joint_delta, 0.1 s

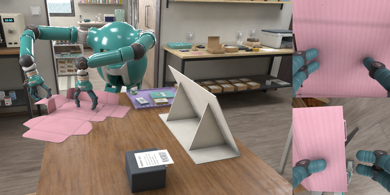R joints 108 80 -98 91 -63 55 -63, 546 -285 11, 2 32 -95, -6 -95 -32, 42, tips 0 -30 130, 12 29 131, -12 29 131. L joints 111 29 -81 66 -91 82 -32, 582 -5 19, 1 1 -100, -5 -100 -1, 73, tips 0 45 145, 12 -45 146, -12 -44 146. Torso joints 371. Base. Camera 1648 544 545, -91 -18 -38, -20 98 2

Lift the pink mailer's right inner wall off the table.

R513478488502478495534501t500500500i500500500m500500500 L487487489484491488497505t500505501i500498501m500504501 B500500500
